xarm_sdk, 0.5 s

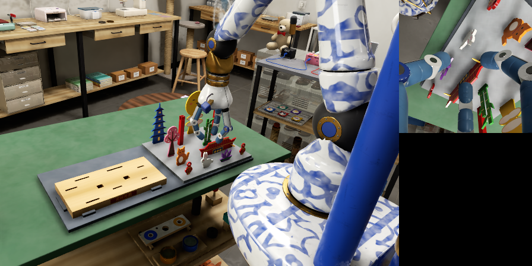R 393 25 906, -2 0 -100, 100 8 -2, 38, tips 0 -27 147, 23 14 147, -23 14 147. Base. Camera -202 575 1334, 67 -57 -47, -61 -79 9
arm.set_servo_cartesian([393.3, 24.8, 905.7, -179.1, 0.1, 94.4])
arm.set_gripper_position(230)
arm.move_thumb(0.0, -27.2, 146.6)
arm.move_index(23.4, 13.9, 146.8)
arm.move_middle(-23.5, 13.8, 146.8)
base.move(0.0, 0.0, 0.0)

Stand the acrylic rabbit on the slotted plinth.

arm.set_servo_cartesian([391.8, 30.6, 875.0, -179.1, 0.1, 90.6])
arm.set_gripper_position(232)
arm.move_index(23.7, 14.1, 146.9)
arm.move_middle(-23.7, 14.1, 146.9)
base.move(0.1, 0.1, 0.0)
